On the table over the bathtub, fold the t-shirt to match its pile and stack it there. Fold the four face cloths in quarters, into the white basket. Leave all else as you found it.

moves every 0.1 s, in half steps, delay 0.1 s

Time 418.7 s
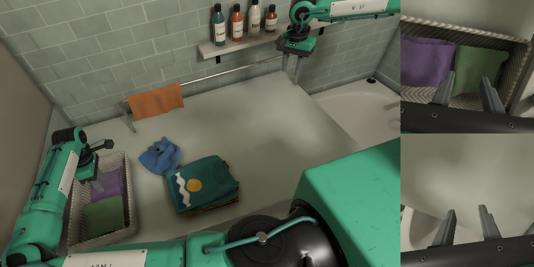C548 R567630430500600500421500561036e655565398 L393669348504599487530486405040e415606265

hold
L505494504500508500500
L507492510503518499500
L508492517504526500500
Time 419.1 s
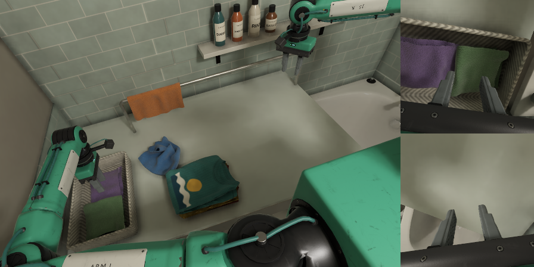C548 R567630430500600500421500561036e655565398 L393668350503599488521487403040e415606266

L509490519504534500500
L510490522505536498500
L510490522505536498500
L508490521505536498500
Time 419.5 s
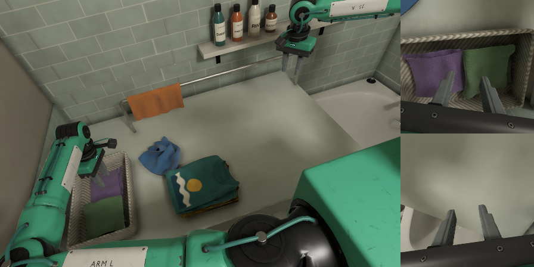C548 R567630430500600500421500561036e655565398 L395667354502599490498490401040e415606268

L510490522504536500500
L510492522504536500500
L510494522505536498500
L508496521507536499500e500496515
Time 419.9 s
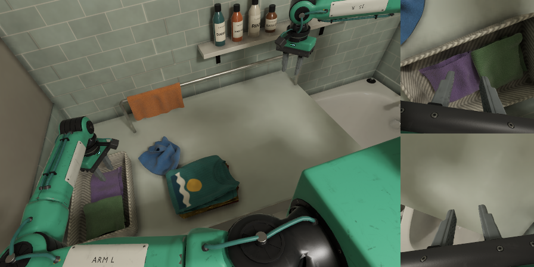C548 R567630430500600500421500561036e655565398 L396666359500600493471494405040e415607271

L508496521507538499500
L511494520505536498500
L511496520505536498500
L510496522504536500500
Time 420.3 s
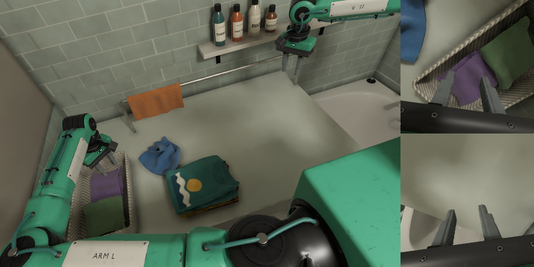C548 R567630430500600500421500561036e655565398 L398665365500600498442499418040e415607273

L508496521504536500500
L508498521503536499500
L508498521503536499497
L510498522502536501500
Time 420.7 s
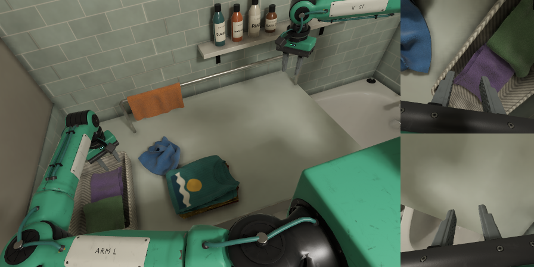C548 R567630430500600500421500561036e655565398 L399665370500600500422500437037e415607277

L509500519500536500500
L511502520500538500500
L508502521500536500500
L508502521500536500500
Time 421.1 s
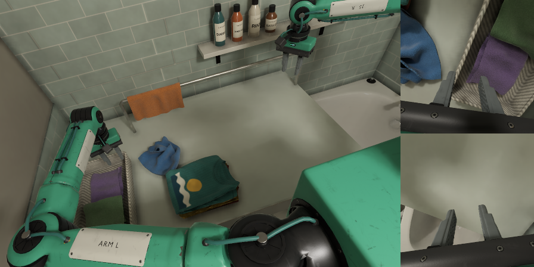C548 R567630430500600500421500561036e655565398 L400666374500600500409500458037e416608282

L508504521500536500500e504498530
L508506521500536500500
L508504521502536501500
L508506521502536501500
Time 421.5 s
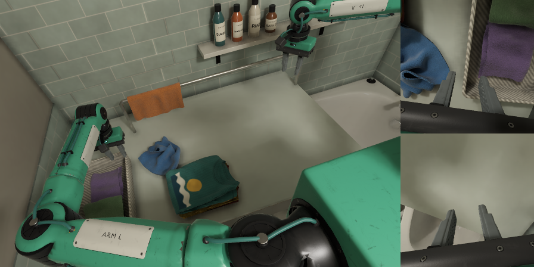C548 R567630430500600500421500561036e655565398 L402668379500600500401500484037e417608287

L508506521500536500500
L508508521500538500500
L509508519500538500500
L509510519502536501500
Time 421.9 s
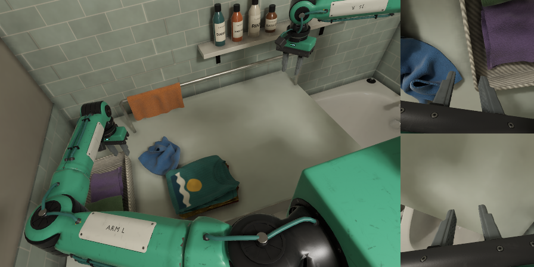C548 R567630430500600500421500561036e655565398 L403670384500600500401501516037e418610292

L509510519502536501500
L507510519500536500500
L508512521500536500500
L508514521500536500500
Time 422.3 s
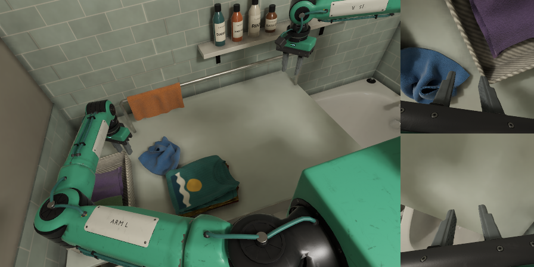C548 R567630430500600500421500561036e655565398 L404673388500600500408500539037e419612296

L509518519498536499500e510502535
L509524519499536497500
L509532519499536497500
L508542517497536497500
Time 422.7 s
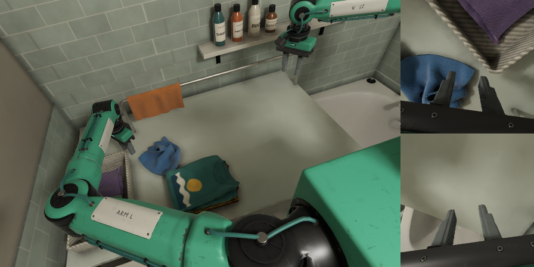C548 R567630430500600500421500561036e655565398 L406680394502600498424503565037e421613302

L508548517497536497500
L507550519497536497500
L508552517497536497500
L507542514498528499500
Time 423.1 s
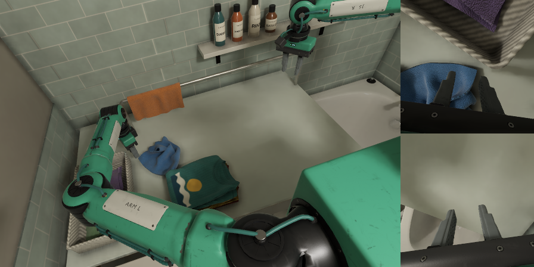C548 R567630430500600500421500561036e655565398 L407692398504600494444507583037e425619310

L507528510500518500500
L505512503500510500500
L503500499
hold
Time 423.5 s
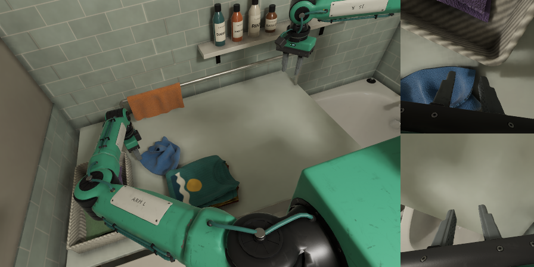C548 R567630430500600500421500561036e655565398 L407695399504600494450507586037e427621313

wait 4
L503496499
hold
hold
L503502499
L502510501
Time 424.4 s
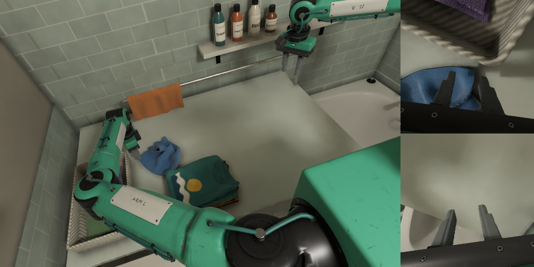C548 R567630430500600500421500561036e655565398 L407695399504600494450507586037e427621313

L504516502
L504520500
L504522500
L504522502
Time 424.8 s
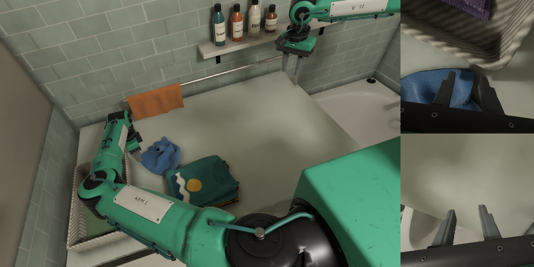C548 R567630430500600500421500561036e655565398 L407700399504600494450507586037e428623314

L505516503
L504510500
L503504499
hold
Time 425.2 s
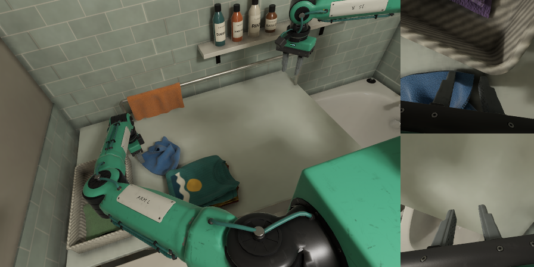C548 R567630430500600500421500561036e655565398 L408703400504600494450507586037e429625316

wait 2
L503498497
L503500497
L502502496
L501500498502500501493
L504498495
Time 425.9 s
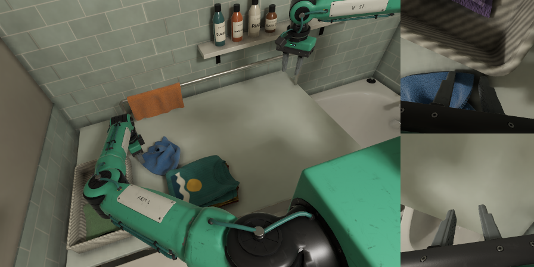C548 R567630430500600500421500561036e655565398 L408703400504600494450507586030e429625315

L505500494500500500494
L506500492
L506500492500500500494
L506500492
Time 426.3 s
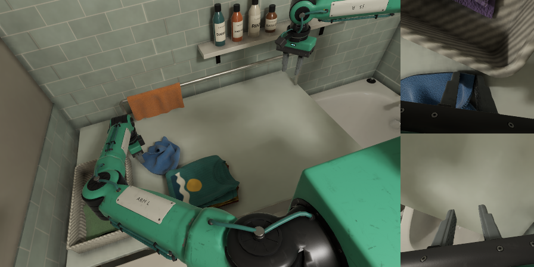C548 R567630430500600500421500561036e655565398 L408703399504600494450507586018e428625314

L506500492500500500494
L506500492
L506502492500500500496
L506500492
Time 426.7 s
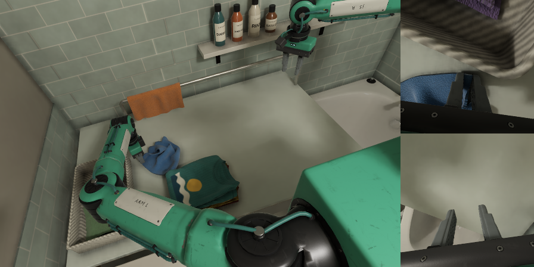C548 R567630430500600500421500561036e655565398 L409703397504600494450507586011e428625312

L506500492500500500495
L504500495500500500495
L503502497
hold
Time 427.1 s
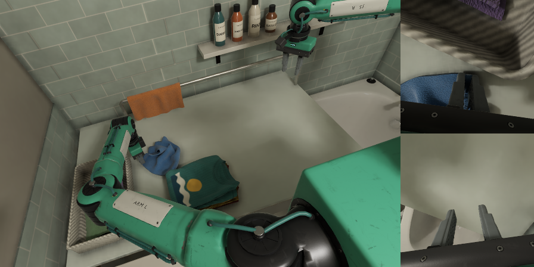C548 R567630430500600500421500561036e655565398 L410703397504600494450507586009e427625311

L503500497
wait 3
L507484499501500503500
R503498499 L512464499505502504500
R505496498 L517440501507502503500
R509496500501500503500 L520426500509502504500
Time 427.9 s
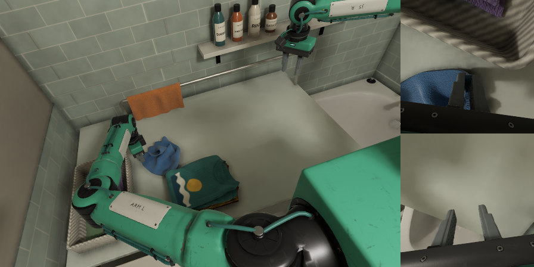C548 R567630430500600500421500561036e655565398 L411697397502600497450503587009e425622308

R511498501 L522420501505504504500
R513500501500502500500 L523420502502504501500
R514502502500504500500 L522422504500504500500e497472503
R516502503500504500500 L521422503500506500500e497468507
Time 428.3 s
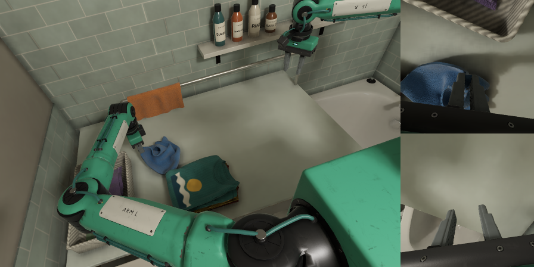C548 R569630431500600500422500562036e657566398 L416680397500600500453500588009e422616304

R519502502500504500500 L523422502
R521502503500504500500 L523420502500504500500
R522502506 L523420502500504500500
R523502506500504500500 L523422502498506499500
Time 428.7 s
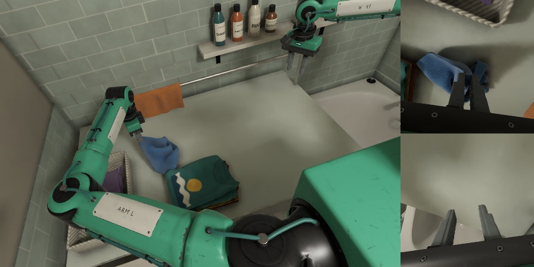C548 R574631432500600500424500564036e660566397 L421661398500600500456500590009e421610304

R522502504500504500500 L524422505498506499500
R522502504500504500500 L524422505500504500500
R523502506500504500500 L524422505500504500500e505466518
R523502506500506500500 L522422506500506500500
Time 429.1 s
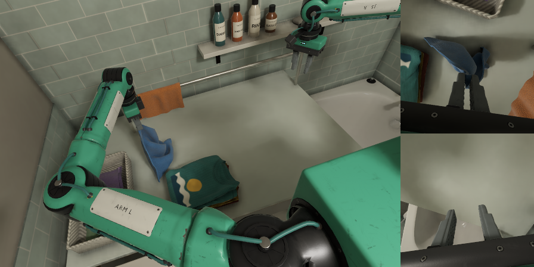C548 R578632434500600500426500567036e664567396 L425647399500600500459500591009e422603306

R524500505 L523422506500506500500
R524500505502504501500 L524422505500504500500
R526500505502506501500 L524424505500504500500
R528500506500506500500e513500495 L528424506500504500500
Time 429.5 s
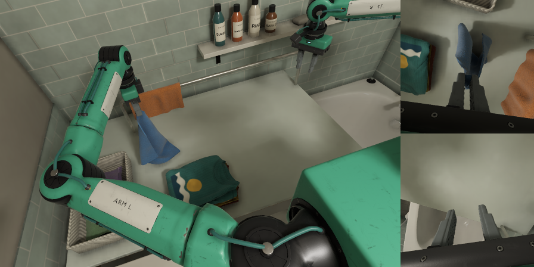C548 R583632435500600501428499570036e668568395 L430630401500600500463500593009e423598310

R530500507500506500500e513500495 L533426509500506500500
R532500508500506500500e515504496 L539432511500506500500e517460530
R534502507500506500500e517506497 L551440514500506500500e522452530
R536500508500506500500 L559446516500504500500e522450530
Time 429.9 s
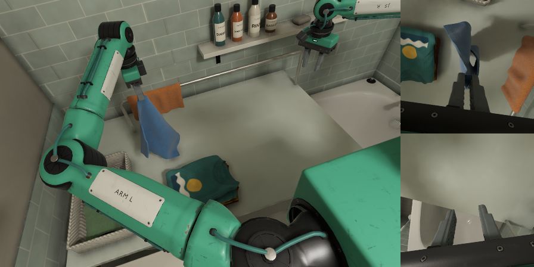C548 R590633437500600501432499573036e673568393 L440615404500600500467500594009e426589315

R533498509500508500500 L566456519e524456533
R532498508500508500500 L568464520500502500500e527464537
R530498507500506500500 L570472519e529464538
R526498505500506500500 L572474520500502500500e530466536
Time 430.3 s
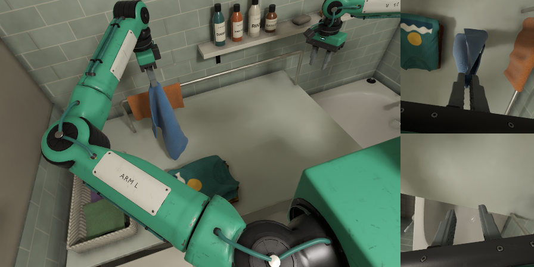C548 R596633439500600500435500576036e677569392 L452608408500600499468500595009e431580321

R524498505500506500500 L574478521e532476541
R522498504500506500500 L574484521501502498500e533486544
R520498505500504500500 L575490523
R516498503500504500500 L575492523500502500500
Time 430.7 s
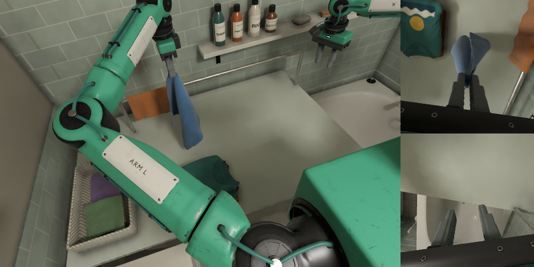C548 R601633441499600500438499579036e680570390 L468605413500600500469500595009e438576328

R514500502 L576496522
R513498501500502500500 L576498522
R511498501 L576500522e541492541
R509498500500502500500 L574500521
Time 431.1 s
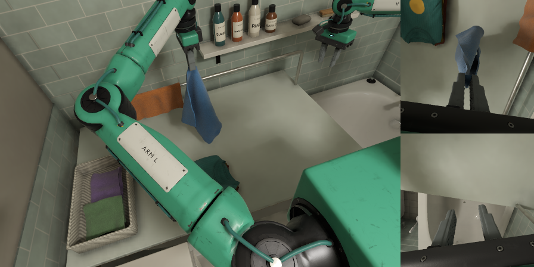C548 R604633442499600500440500580036e682570389 L487605419500600499470501595009e446574337

R509498500 L574498521
R509498500 L574500521
R506498501500502500500 L574500521
R504498500 L574502521e552494539
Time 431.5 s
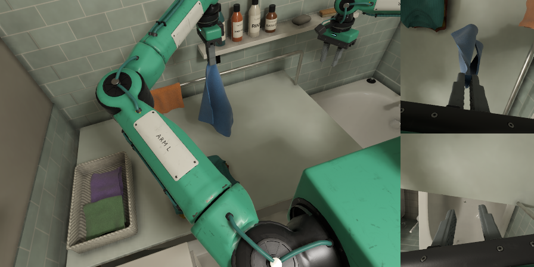C548 R605633442499600500441500581036e683571389 L501605423500600499470501595009e456574346

R505498498500502500500 L574502521e555492538
L570502519
L557500515
R499498497503502499500 L537500510
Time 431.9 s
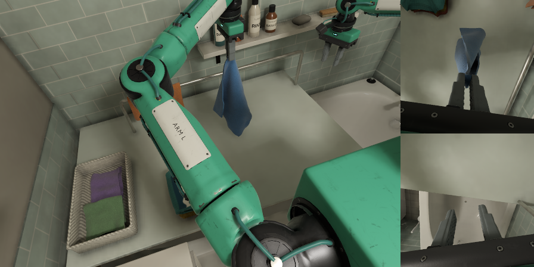C548 R606633442499600500442500581036e683571389 L517606428500600499470501595009e466572352

L518500504
R497496497500500500500 L503500497
hold
hold
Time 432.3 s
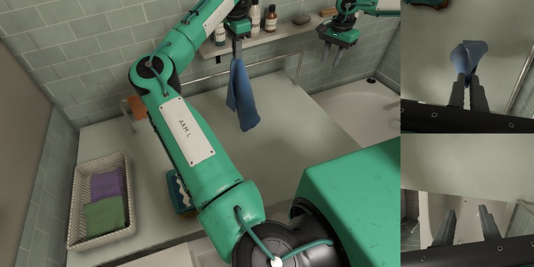C548 R606633442499600500442499582036e683570389 L519606428500600499470500595009e468573353

hold
hold
R497498497 L497498497
R495496496 L496500494
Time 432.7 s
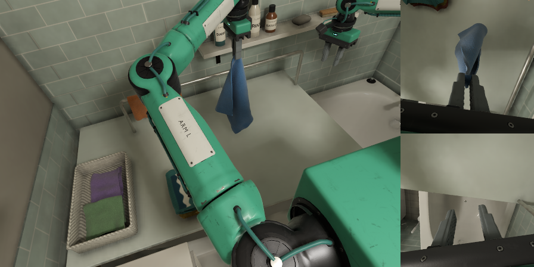C548 R606633442499600500442499582036e683571389 L519606429500600499470501595009e468573353

hold
L497498497
hold
hold
